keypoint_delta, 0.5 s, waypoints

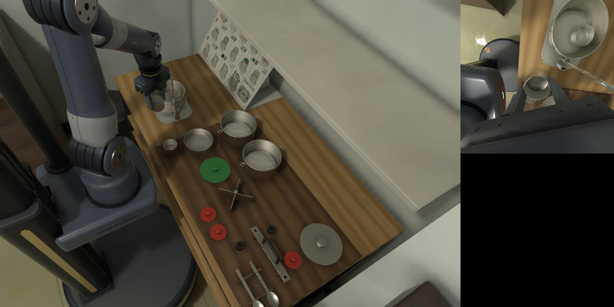R -199 758 769, 1 100 0, 57 0 82, 48. Base. Camera 907, 5 80 59, 100 -7 0

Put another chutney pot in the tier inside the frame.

R488544662504500509493500493 B500500500
